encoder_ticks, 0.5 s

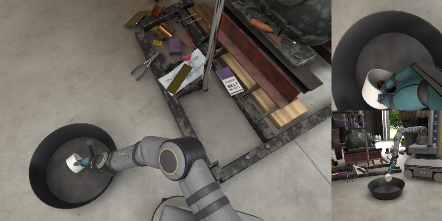R joints -36 82 36 79 -146 6 -125, 247 546 180, -34 89 -30, 45 -12 -88, 0, tips 14 42 103, 18 49 106, 3 58 104. Torso joints 25. Camera 90 177 1084, 46 10 -88, 26 -97 2
1634,2985,2458,2952,382,2121,631,0,14,42,103,18,49,106,3,58,104,25

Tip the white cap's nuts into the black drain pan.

1711,3222,2629,2788,353,2023,637,0,18,57,95,16,30,97,3,58,104,25
